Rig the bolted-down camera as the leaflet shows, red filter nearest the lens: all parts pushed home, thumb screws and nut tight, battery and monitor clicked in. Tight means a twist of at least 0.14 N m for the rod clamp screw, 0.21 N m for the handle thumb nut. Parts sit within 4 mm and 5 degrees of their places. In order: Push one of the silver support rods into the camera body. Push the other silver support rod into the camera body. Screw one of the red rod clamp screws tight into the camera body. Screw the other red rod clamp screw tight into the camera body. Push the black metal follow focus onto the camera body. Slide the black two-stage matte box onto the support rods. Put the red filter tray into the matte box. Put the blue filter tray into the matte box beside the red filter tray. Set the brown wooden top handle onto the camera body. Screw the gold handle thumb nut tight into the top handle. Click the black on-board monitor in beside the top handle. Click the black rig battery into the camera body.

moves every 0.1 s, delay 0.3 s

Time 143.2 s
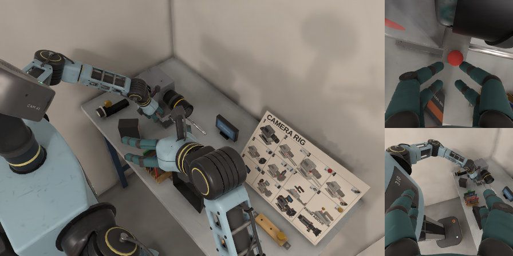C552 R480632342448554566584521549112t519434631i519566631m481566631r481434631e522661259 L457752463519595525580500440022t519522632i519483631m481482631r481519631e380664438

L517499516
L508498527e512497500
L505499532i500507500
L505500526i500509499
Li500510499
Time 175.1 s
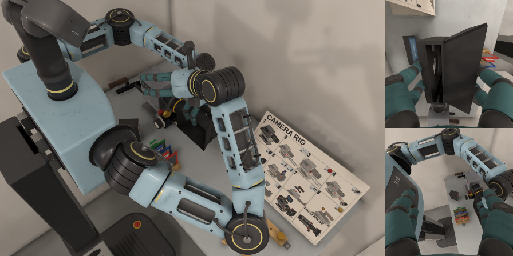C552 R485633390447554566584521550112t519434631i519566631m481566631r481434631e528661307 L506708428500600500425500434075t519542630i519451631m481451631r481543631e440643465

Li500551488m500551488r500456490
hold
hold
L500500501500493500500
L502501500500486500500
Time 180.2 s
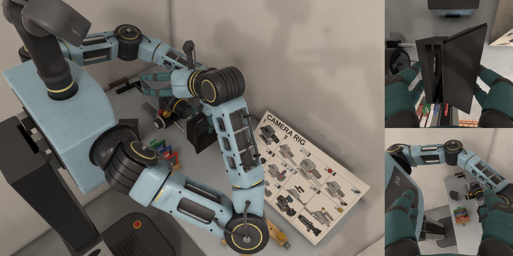C552 R485633390447554566584521550112t519434631i519566631m481566631r481434631e528661307 L512728436496600503565505424075t519542630i519451631m481451631r481543631e444653458

L482497519
L482497519
L482498519
L484498517
L487498514
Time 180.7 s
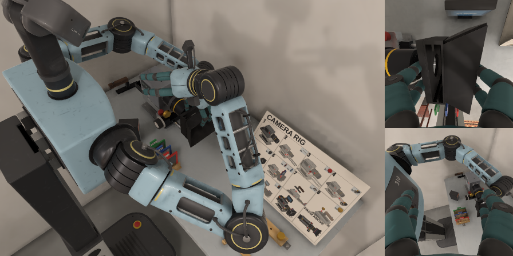C552 R484633390447554566584521550112t519434631i519566631m481566631r481434631e528661307 L506728444496600503565505424075t519542630i519451631m481451631r481543631e438652466

L490498510
L493498506
L495498504
L496498503
hold
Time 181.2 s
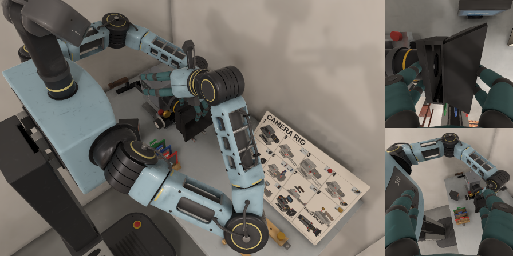C552 R485633390447554566584521550112t519434631i519566631m481566631r481434631e528661307 L500728451496600503565505424075t519542630i519451631m481451631r481543631e432651472

hold
hold
L497499501t500479499i500539494m500539494r500466495
Lt500493500i500514500m500514500r500488500
L498499501t500501500i500499500m500499500r500501500
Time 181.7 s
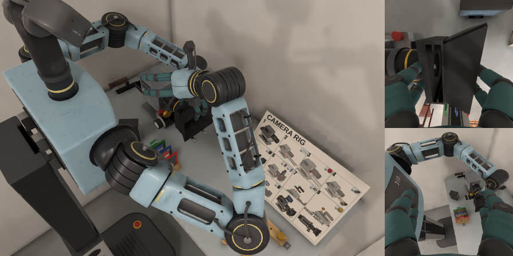C552 R485633390447554566584521550112t519434631i519566631m481566631r481434631e528661307 L500728451496600503565505424075t519542630i519451631m481451631r481543631e431651473

Lt500503500i500497500m500497500r500503500
Lt500504500i500495500m500495500r500504500
Lt500517500i500484500m500484500r500516500
Lt500518500i500486500m500486500r500517500
Li500494500m500494500
Lt500502501i500502500m500502500r500504500
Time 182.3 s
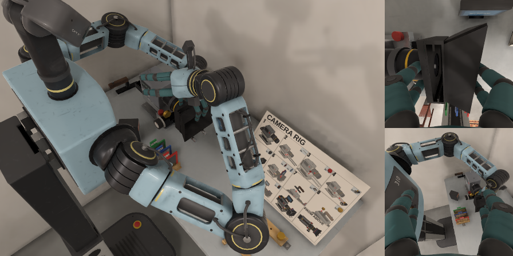C552 R485633390447554566584521550112t519434631i519566631m481566631r481434631e528661307 L500728451496600503565505424083t519547630i519448631m481448631r481548631e432651472

L499495499t500497501i500504500m500504500r500498500
L499486498t500496501
L499475499
L499466499
L499464499
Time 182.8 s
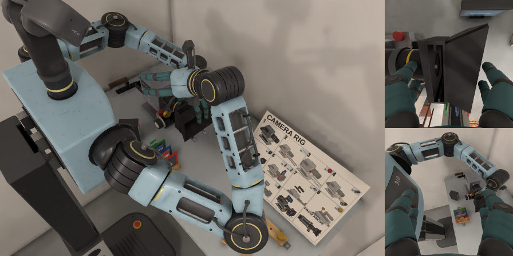C552 R484633390447554566584521550112t519434631i519566631m481566631r481434631e527661307 L500728452496600503565505424109t519563631i519438632m481439632r481563631e432651472

L499465499
L499473499
L499484499
hold
hold
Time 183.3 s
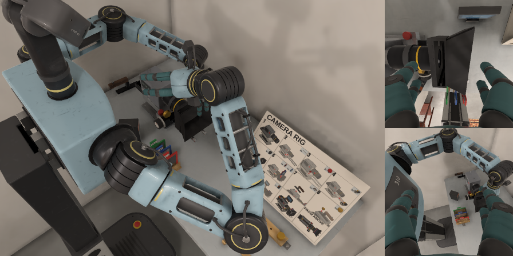C552 R484633390447554566584521550112t519434631i519566631m481566631r481434631e527661307 L500715451496600504565505424104t519560631i519440631m481440631r481560631e431645474

hold
L495500494499494499500t500494500i500505500m500505500r500494500
L491500487497487499500t500488500i500511500m500511500r500488500
L487500478496479499500i500511500r500488500
L484499472495473499500t500489500i500510500m500510500r500488500
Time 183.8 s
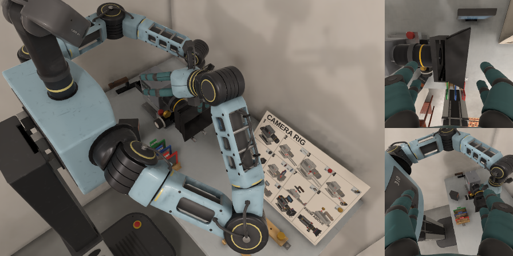C552 R485633390447554566584521550112t519434631i519566631m481566631r481434631e528661307 L500711451496600504565505424104t519560631i519440631m481440631r481560631e431643474

L481499468494468500500t500489500i500510500m500510500r500488500e493501505
L480499465493466500500t500489500i500511500m500511500r500488500e492499506
L479500464492464500500t500489500i500510500m500510500r500488500e491502506
L479500464492464499500t500489500i500511500m500511500r500489500e491504506
L479500463492464499500t500495500i500510500m500510500r500495500e491503506
